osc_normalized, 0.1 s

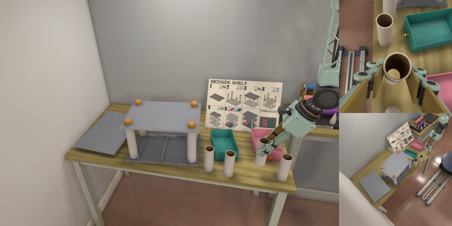R 566 -365 169, 47 -10 -88, -17 -99 2, 42. Base. Camera 755 493 876, 22 -82 -54, -97 -23 -5

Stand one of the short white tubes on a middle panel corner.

[0.105, -0.068, 0.072, -0.020, 0.007, -0.017, 0.53, 0.000, 0.000, 0.000]
